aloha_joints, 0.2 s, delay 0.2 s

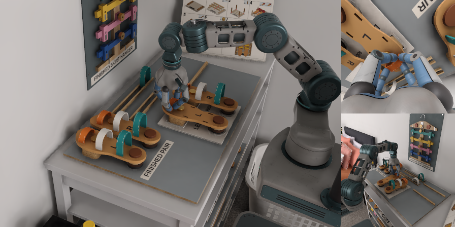R joints 77 -108 43 62 21 77 7, 526 41 83, -1 -9 -100, 100 7 -1, 15, tips 0 -15 156, 15 0 159, 0 18 157, -49 0 156. Torso joints 502. Base. Camera 37 1078 876, 34 -73 -59, -88 -47 6
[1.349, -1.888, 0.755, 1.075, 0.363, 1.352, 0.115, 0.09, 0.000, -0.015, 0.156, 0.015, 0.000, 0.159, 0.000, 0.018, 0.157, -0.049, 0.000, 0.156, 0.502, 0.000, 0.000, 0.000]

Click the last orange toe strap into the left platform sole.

[1.366, -1.888, 0.760, 1.058, 0.317, 1.364, 0.144, 0.00, 0.000, 0.005, 0.144, -0.024, 0.000, 0.131, 0.000, -0.016, 0.134, -0.011, 0.000, 0.144, 0.503, 0.000, 0.000, 0.000]
